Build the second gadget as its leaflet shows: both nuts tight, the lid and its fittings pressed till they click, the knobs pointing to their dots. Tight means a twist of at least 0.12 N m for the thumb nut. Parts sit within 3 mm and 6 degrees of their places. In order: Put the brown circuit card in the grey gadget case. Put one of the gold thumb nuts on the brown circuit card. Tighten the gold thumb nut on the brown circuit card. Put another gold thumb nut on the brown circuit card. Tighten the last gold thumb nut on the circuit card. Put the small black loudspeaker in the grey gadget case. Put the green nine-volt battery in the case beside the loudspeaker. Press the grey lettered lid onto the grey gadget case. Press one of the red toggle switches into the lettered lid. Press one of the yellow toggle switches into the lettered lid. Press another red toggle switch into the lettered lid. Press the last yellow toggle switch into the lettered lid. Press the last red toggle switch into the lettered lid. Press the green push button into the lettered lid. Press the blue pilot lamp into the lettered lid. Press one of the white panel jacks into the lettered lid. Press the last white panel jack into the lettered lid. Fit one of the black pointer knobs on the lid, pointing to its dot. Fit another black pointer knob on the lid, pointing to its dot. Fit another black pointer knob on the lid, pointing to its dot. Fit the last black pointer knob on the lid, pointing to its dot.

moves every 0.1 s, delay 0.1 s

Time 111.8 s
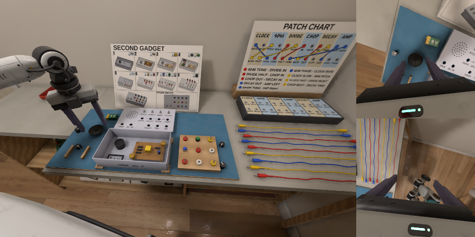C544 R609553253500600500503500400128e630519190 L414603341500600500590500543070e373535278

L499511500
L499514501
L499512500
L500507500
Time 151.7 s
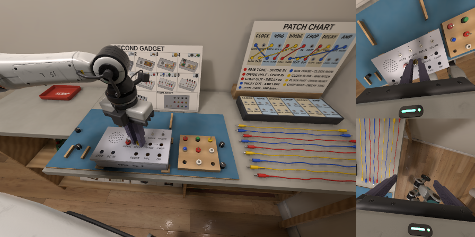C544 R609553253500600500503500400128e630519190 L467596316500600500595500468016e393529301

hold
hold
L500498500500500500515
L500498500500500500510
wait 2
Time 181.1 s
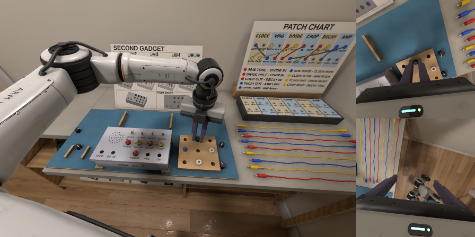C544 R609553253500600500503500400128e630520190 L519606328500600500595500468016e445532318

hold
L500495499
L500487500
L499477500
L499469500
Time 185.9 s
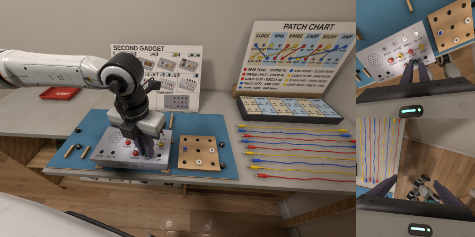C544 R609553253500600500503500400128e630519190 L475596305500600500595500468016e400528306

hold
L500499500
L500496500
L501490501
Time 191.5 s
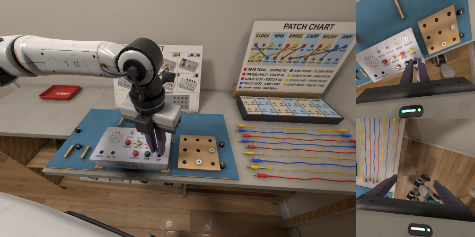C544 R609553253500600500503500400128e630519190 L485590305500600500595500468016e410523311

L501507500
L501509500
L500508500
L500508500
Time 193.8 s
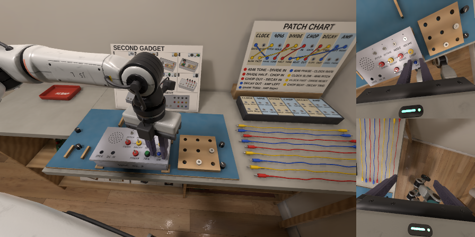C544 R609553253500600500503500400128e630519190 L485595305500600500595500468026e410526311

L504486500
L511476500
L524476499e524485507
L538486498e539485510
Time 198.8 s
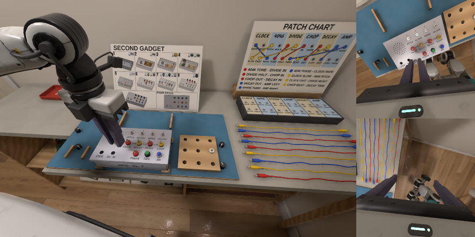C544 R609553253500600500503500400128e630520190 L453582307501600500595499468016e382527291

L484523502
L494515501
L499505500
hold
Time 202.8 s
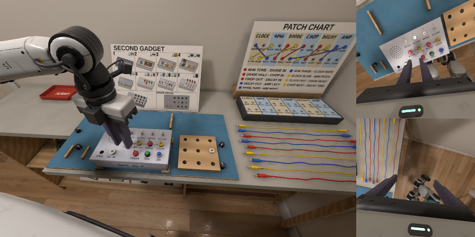C544 R609553253500600500503500400128e630519190 L462586309500600500595500468026e388527297

L552500504e549493530
L552500504e549494525
L553500505e548493520
L553500505
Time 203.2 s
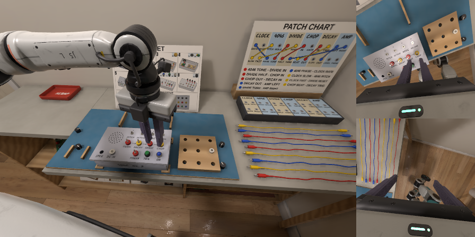C544 R609553253500600500503500400128e630519190 L485586310499600500595501468026e410523311

L552500505
L552500505
L552501505
L551503505
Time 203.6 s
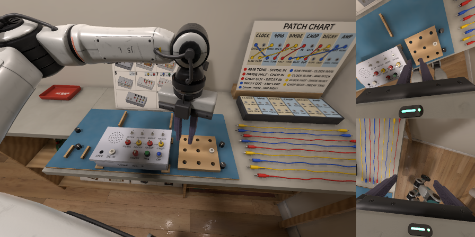C544 R609553253500600500503500400128e630519190 L508586312499600500595501468026e433521317

L544512505
L535522504
L522529503
L510530503
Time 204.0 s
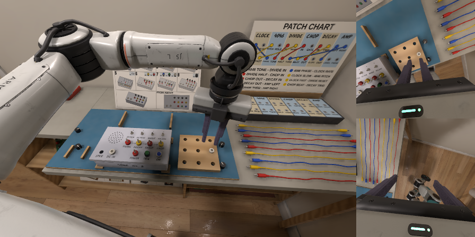C544 R609553253500600500503500400128e630519190 L529593314499600500595501468026e455526316

L503521502
L500510501500500499500
L500503501
hold
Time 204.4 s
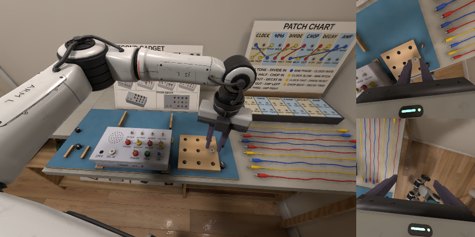C544 R609553253500600500503500400128e630519190 L530600315500600500595500468026e455529317

hold
hold
hold
L500508500e501500500
L500515501
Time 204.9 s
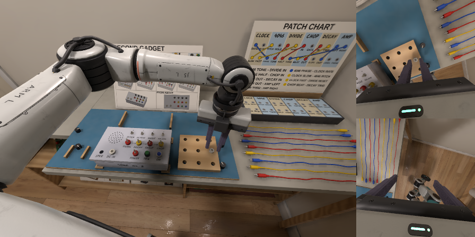C544 R609553253500600500503500400128e630519190 L530602315500600500595500468026e455529317

L500515501
L500510500
L500504500
hold
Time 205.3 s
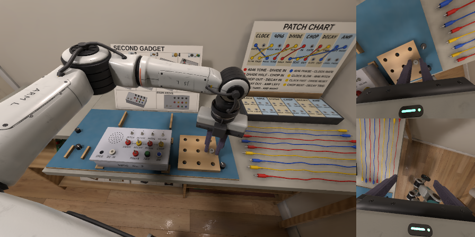C544 R609553253500600500503500400128e630520190 L530607315500600500595500468026e455531317

hold
L500500500500500500474
hold
hold
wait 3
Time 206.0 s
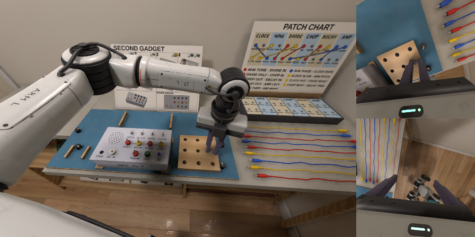C544 R609553253500600500503500400128e630520190 L530607315500600500595500468017e455531317

L500495500
L500487500
L499476500
L497465500
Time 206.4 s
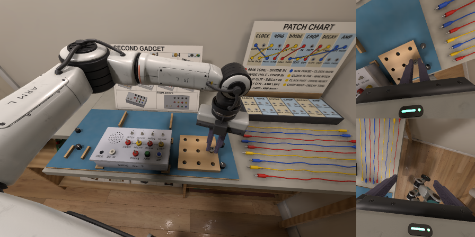C544 R609553253500600500503500400128e630520190 L530601315500600500595500468016e455528317

L490460499
L478459498
L465468498
L455481497
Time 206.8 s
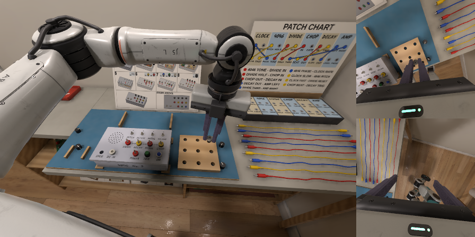C544 R609553253500600500503500400128e630520190 L521584314501600501595499468016e445521317

L449492496
L447498496
L447500496e450501491
L447501496e450501487
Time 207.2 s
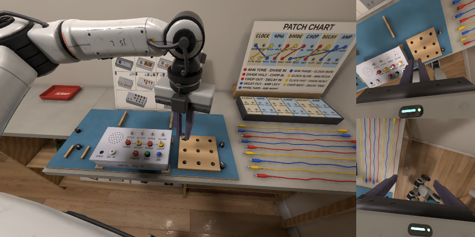C544 R609553253500600500503500400128e630520190 L498582313501600501595499468016e423520314

L447501496
L447500496
L447500495
L447501495
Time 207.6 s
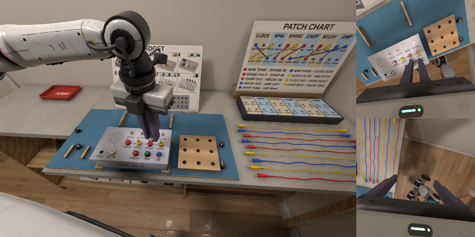C544 R609553253500600500503500400128e630520190 L478582311501600500595499468016e405522308

L447501496
L447501496
L447501496
L447502496
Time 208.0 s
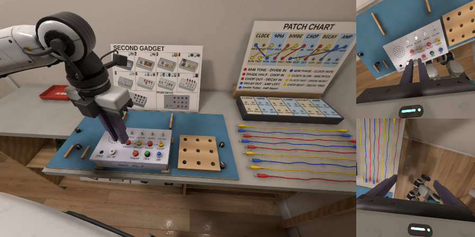C544 R609553253500600500503500400128e630520190 L452582309501600500595499468016e380529288

L455508497
L470520497
L485523499
L495514500
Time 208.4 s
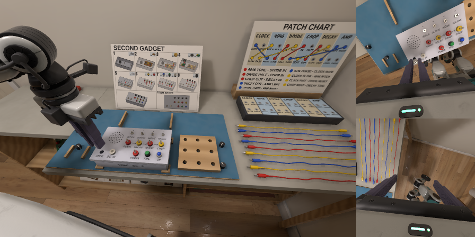C544 R609553253500600500503500400128e630520190 L438589308500600500595499468016e371534275

L499505500
hold
hold
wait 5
L500504500
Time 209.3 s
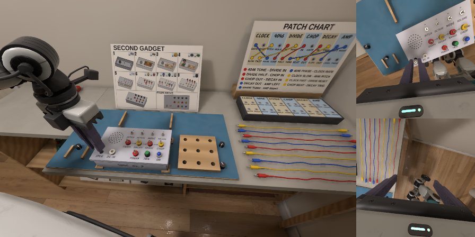C544 R609553253500600500503500400128e630519190 L437590308500600500595500468016e371534274

L500508500
L500509500
L500508500
L500509500
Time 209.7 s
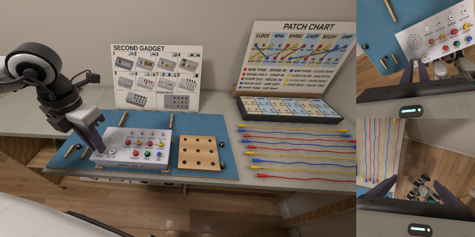C544 R609553253500600500503500400128e630519190 L437593308500600500595500468016e371535274

L500509500
L500509500
L500510500
hold
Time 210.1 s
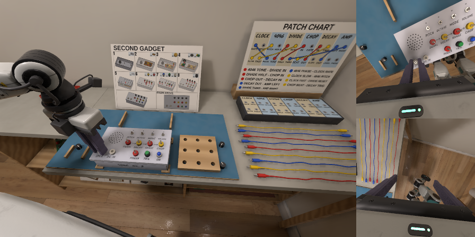C544 R609553253500600500503500400128e630520190 L437596308500600500595500468016e371535274

hold
L500502500
L500499500
hold
hold
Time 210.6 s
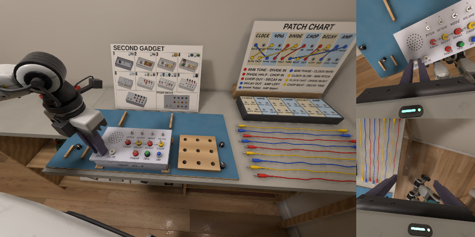C544 R609553253500600500503500400128e630519190 L438596308500600500595500468016e371535274

L500499500500500500515
L500499500500500500510
hold
hold
hold
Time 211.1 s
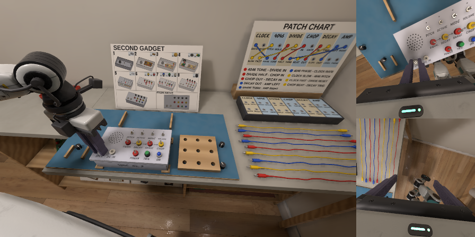C544 R609553253500600500503500400128e630519190 L437596308500600500595500468028e371535274

hold
L500499500
L500495500
L499491500500498500500
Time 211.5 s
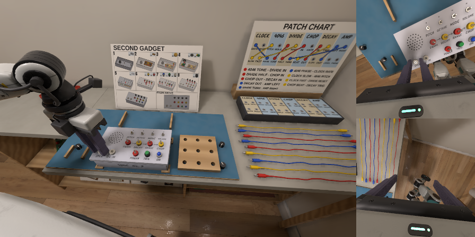C544 R609553253500600500503500400128e630519190 L438595308500600500595500468026e371535274

L493487503500488500500
L487485506500476500500
L483490507500467500500
L480497508500462500500
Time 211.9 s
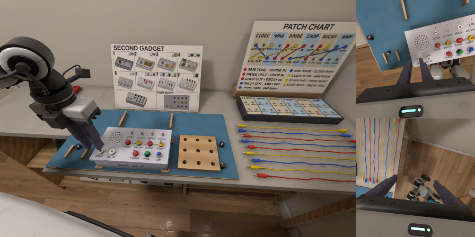C544 R609553253500600500503500400128e630519190 L433589310501600500600499500026e369535271

L478500509500460501500
L478500509500459501500
L479500509500459500500
L479500509500459500500
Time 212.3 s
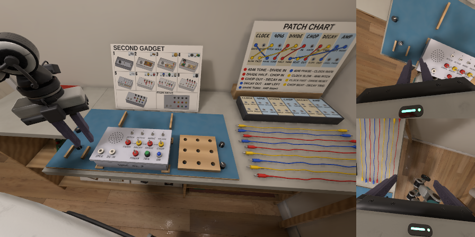C544 R609553253500600500503500400128e630519190 L424589313500600500585500552026e368535267

L479501509500460500500
Re500499500 L479501509500460500500e498505492
L479502509500460500500
L479504509500460500500
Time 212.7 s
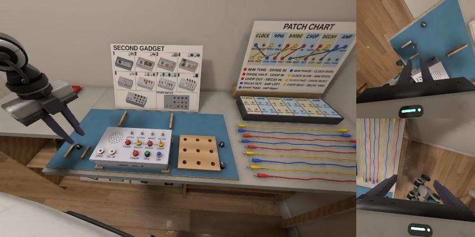C544 R609553253500600500503500400128e630519190 L415590317501600500539500592026e366536262

L479512508500460501500
L480519508500463501500
L486526506500474500500
L493527504501487500500
